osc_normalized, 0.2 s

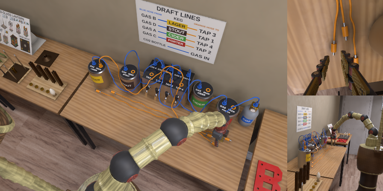R 620 -429 845, -2 -16 -99, 98 -19 1, 32. Base. Camera -8 -294 2242, 46 26 -85, 41 -91 -6

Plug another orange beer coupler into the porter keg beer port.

[0.010, 0.085, -0.093, 0.007, 0.004, -0.076, 0.52, 0.000, 0.000, 0.000]
